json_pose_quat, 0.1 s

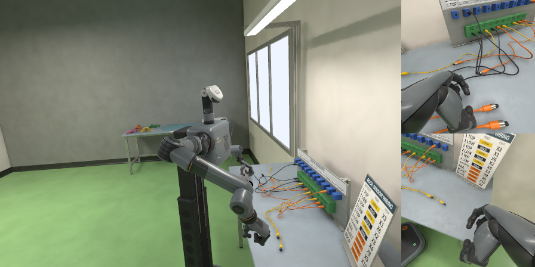R 424 -450 194, -38 17 -91, 89 34 -31, 12, tips 18 26 107, 26 66 109, 6 44 75, -13 40 67. L 102 514 40, 1 -46 -89, -91 -37 18, 12, tips 17 -26 107, 26 -66 109, 6 -43 75, -13 -40 67. Base. Camera 686 -1325 849, -46 86 -22, 89 45 -9
{"right": {"position": [0.424, -0.450, 0.194], "rotation": [0.208, -0.574, -0.791, 0.043], "gripper": 0.012, "thumb": [0.018, 0.026, 0.107], "index": [0.026, 0.066, 0.109], "middle": [0.006, 0.044, 0.075], "ring": [-0.013, 0.040, 0.067]}, "left": {"position": [0.102, 0.514, 0.040], "rotation": [0.196, 0.817, -0.525, 0.132], "gripper": 0.012, "thumb": [0.017, -0.026, 0.107], "index": [0.026, -0.066, 0.109], "middle": [0.006, -0.043, 0.075], "ring": [-0.013, -0.040, 0.067]}, "base": [0.000, 0.000, 0.000]}

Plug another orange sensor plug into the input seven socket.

{"right": {"gripper": 0.013, "index": [0.026, 0.067, 0.109], "middle": [0.006, 0.044, 0.074], "ring": [-0.013, 0.040, 0.068]}, "left": {"position": [0.101, 0.514, 0.040], "rotation": [0.197, 0.817, -0.526, 0.129], "index": [0.026, -0.067, 0.109], "middle": [0.006, -0.043, 0.074]}}
